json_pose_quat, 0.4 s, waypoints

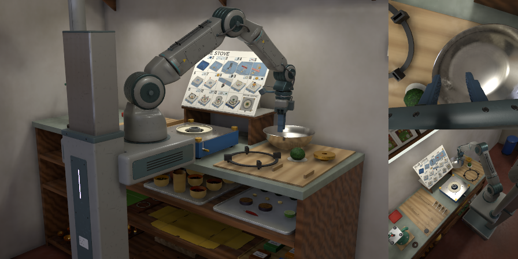R 635 -188 105, 0 1 -100, 94 35 0, 43. Base. Camera -888 -1045 508, 73 64 -23, 66 -75 0
{"arm": {"position": [0.635, -0.188, 0.105], "rotation": [0.006, -0.570, -0.822, -0.004], "gripper": 0.043}, "base": [0.000, 0.000, 0.000]}

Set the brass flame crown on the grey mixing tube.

{"arm": {"position": [0.633, -0.188, 0.106], "rotation": [0.005, -0.570, -0.822, -0.005]}, "base": [0.008, 0.000, 0.000]}
